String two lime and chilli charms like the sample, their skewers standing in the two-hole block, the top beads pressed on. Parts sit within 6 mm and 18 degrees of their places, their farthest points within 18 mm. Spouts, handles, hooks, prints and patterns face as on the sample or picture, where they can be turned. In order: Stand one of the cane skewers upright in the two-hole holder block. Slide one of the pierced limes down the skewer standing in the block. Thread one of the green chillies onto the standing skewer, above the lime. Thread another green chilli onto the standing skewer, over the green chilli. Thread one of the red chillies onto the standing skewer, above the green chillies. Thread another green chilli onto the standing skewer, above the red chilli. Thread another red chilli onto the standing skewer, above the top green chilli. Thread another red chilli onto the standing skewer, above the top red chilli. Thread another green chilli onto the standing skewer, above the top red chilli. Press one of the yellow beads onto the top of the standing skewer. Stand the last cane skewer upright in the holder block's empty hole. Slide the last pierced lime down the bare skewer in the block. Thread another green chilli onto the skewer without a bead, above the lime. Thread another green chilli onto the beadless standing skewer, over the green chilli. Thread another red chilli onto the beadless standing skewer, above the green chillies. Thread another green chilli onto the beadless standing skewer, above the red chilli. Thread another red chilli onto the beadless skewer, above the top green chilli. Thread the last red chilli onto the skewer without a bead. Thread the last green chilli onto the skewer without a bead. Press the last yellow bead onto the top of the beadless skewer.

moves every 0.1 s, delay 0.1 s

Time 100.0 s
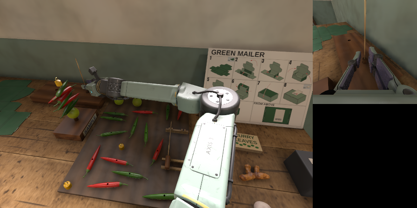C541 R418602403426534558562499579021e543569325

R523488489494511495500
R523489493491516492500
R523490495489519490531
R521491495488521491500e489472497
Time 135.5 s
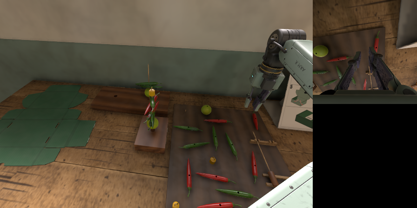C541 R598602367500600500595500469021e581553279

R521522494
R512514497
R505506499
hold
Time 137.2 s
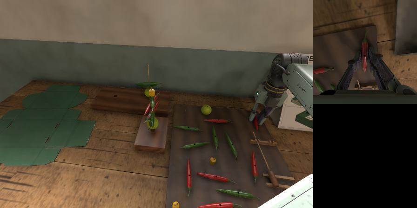C541 R606618364500600500595500469020e585562276

hold
hold
hold
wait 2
R500494500
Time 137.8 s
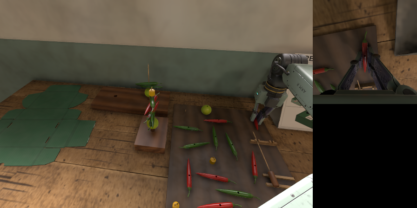C541 R606618364500600500595500469012e585562276

R499486500
R497473501
R494464502500499500500
R484463504500493500500
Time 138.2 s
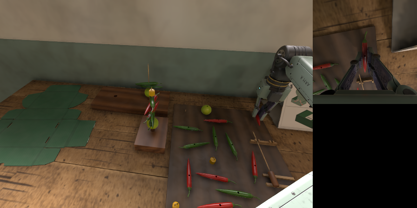C541 R605609364500600500595500469012e584559277

R474467507500487501500
R464473511499482500500
R456476513499479500500
R454480513500479500500
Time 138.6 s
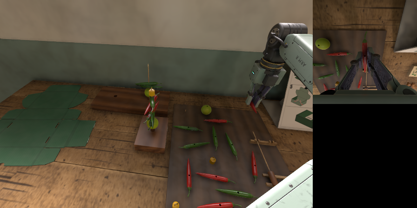C541 R592595368500600500600500490012e580551280

R455480514500479500500
R453480514500479501500
R453480514500479501500
R453480514500479500500
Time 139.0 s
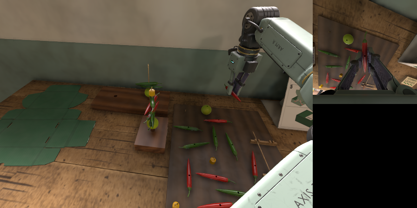C541 R572587374500600500598500522012e576547285

R453480514500479500500
R453480513500479500500
R453480513499479500500
R453480514500479501500
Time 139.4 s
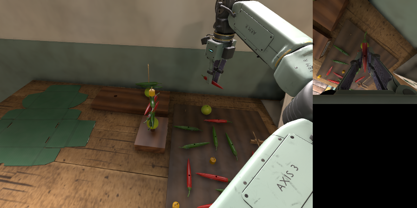C541 R551578380500600500585500552012e568543294

R453480514500479501500
R453480514500479500500
R454481514500479500500
R452481514500478500500
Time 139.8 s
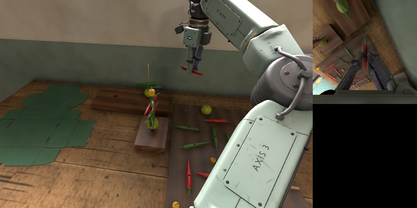C541 R530569386500600499564500577012e557540304

R452484514500480500500
R454489514501485500500
R457494513501489500500
R460498511
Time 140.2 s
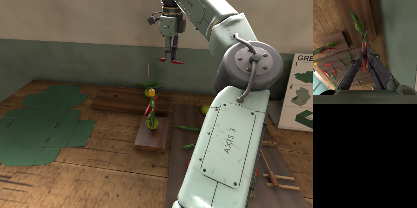C541 R510563392500600500541500591012e541538314

R463501511500498500500
R474502508
R483502505
R493501502
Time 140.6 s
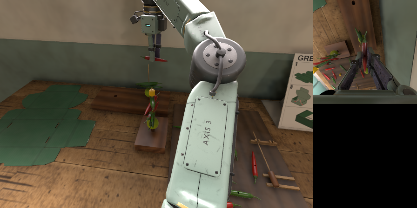C541 R496563396501600499538501593012e529538320

hold
hold
R495501497501500501500
R491501494
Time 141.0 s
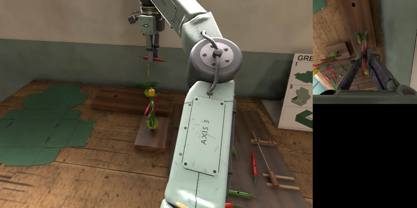C541 R494563397500600500538500592012e527538321

R493501494
R495502495
R497503497
R499504499
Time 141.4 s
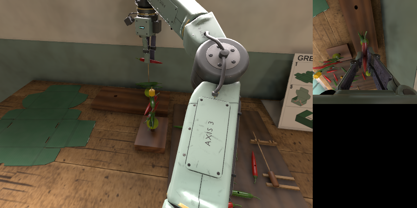C541 R491564394500600500538500592012e530538320

R500505500
R500507501
R500510500
R500512500
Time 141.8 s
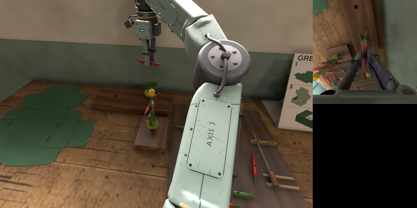C541 R491566394500600500538500592012e531539320

R501516500
R500520500
R500525501
R500528501
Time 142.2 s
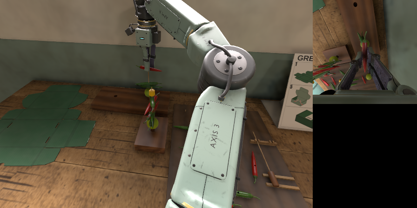C541 R491573394500600500538500592012e534542320

R500528500
R500526500
R501522500
R500518500
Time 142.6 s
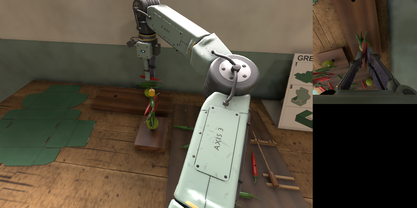C541 R491584394500600500538500592012e538546321

R500512500
R500507500
hold
R501504501
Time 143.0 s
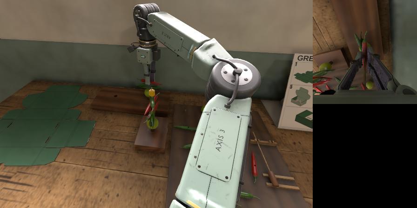C541 R491588394500600500538500592012e540549321

hold
hold
R500502500500500500509
hold
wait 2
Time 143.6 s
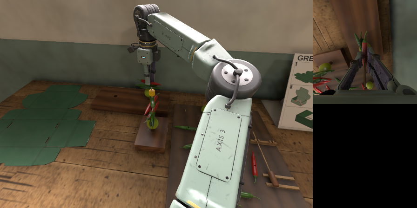C541 R491589394500600501538500592012e541549321

hold
hold
hold
hold
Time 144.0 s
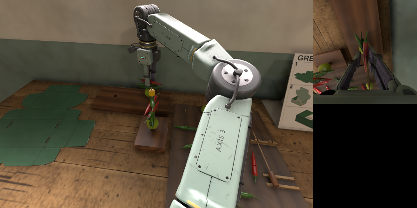C541 R491589394500600500538500592021e541549321

R500499501
R500493500
R503487499
R516483493
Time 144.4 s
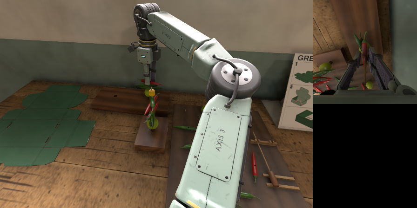C541 R491587394499600500538500592021e540549321

R530483487500501500500
R538489480500506500500
R540497474500511500500
R540504470499516500500
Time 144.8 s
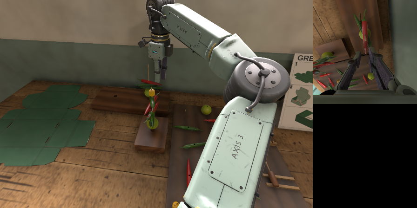C541 R505582387500600501544499590021e548545314

R537508469499520500500
R535510469499521500500
R536510467499522500500
R535510467500521500500
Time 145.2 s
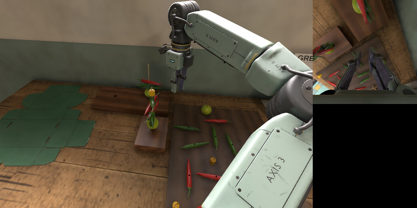C541 R521585374500600501568500573021e565545300

R536510468500521500500
R535510469499521500500
R535510468499521500500
R535510468499521501500
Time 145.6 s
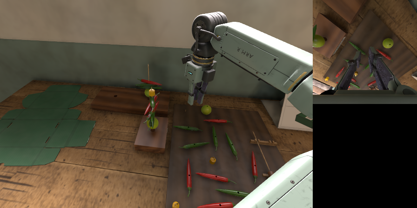C541 R537590359500600501588499547021e576545282

R535510469499521501500
R535513469499521500500
R534515469499520499500
R533519471499518500500
